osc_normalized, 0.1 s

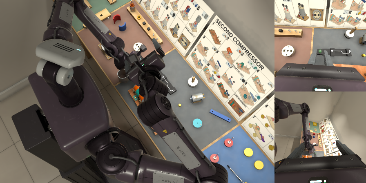R 324 36 564, 26 84 -48, 90 -3 43, 110. L 443 207 92, 64 1 -77, 1 -100 0, 24. Base. Camera 99 -461 1516, 14 37 -92, 87 -49 -7

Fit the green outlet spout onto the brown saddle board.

[0.000, 0.000, 0.000, 0.000, 0.000, 0.000, -1.00, 0.035, -0.002, -0.058, -0.002, -0.006, 0.001, 0.57, 0.000, 0.000, 0.000]
